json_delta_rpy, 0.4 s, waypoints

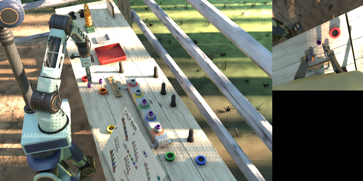R 220 474 79, 0 -1 -100, 0 100 -1, 42. Base. Camera 291 -1075 1268, 11 75 -65, 98 -19 -5

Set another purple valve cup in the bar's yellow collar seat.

{"arm": {"position": {"x": -6.9, "y": 7.1, "z": -6.8}, "rotation": {"roll": 0.3, "pitch": 0.1, "yaw": 0.0}}}
